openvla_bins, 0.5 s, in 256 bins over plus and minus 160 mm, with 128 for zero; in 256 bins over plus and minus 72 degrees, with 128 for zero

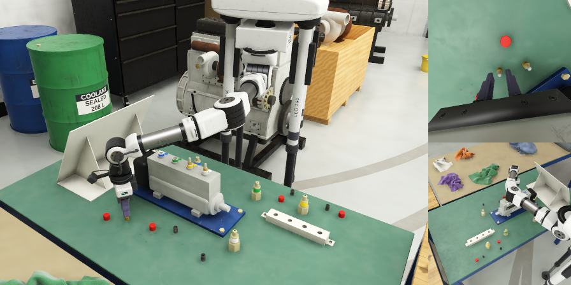R -288 219 1182, -1 87 49, -37 -45 81, 26. Base. Camera 809, 1 -87 -48

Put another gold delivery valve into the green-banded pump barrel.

128 135 132 128 128 128 60 128 128 128
